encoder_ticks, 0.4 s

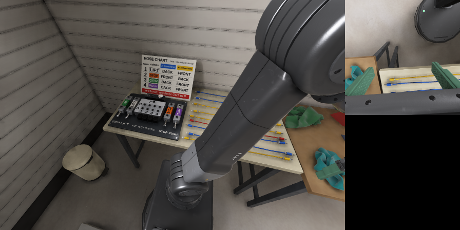R joints 73 21 83 0 76 -73, 128 -445 293, 0 0 -100, 0 100 0, 110. Torso joints 474. Base. Head 13 48. Camera -90 16 694, 65 15 -74, 23 -97 0
2881,2286,2995,2048,2911,1215,110,474,0,0,2048,2197,2595

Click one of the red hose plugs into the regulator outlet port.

2882,2286,2995,2048,2911,1214,110,474,18,2,2042,2197,2595
